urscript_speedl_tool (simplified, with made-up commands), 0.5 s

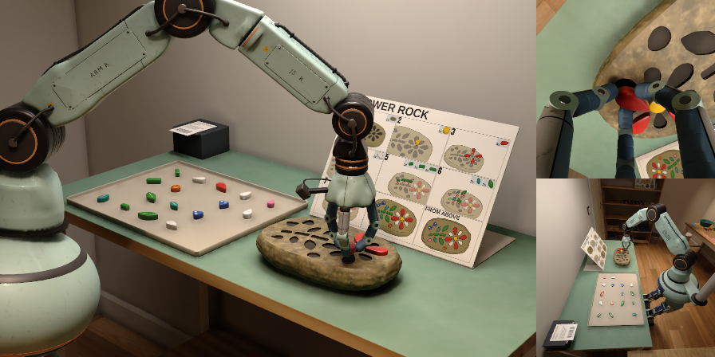R 148 662 1416, 0 100 0, 33 0 94, 23, tips 0 -18 146, 17 10 147, -17 10 146. Base. Camera 753, 0 35 94, 100 0 0

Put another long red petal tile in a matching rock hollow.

speedl(in_tool([-0.001, -0.004, 0.016, -0.01, -0.01, 0.02]), a=5)
rq_move(241)
set_thumb([0.000, 0.000, 0.000])
set_index([0.000, 0.000, 0.000])
set_middle([0.001, 0.003, 0.002])
set_base([0.000, 0.000, 0.000])
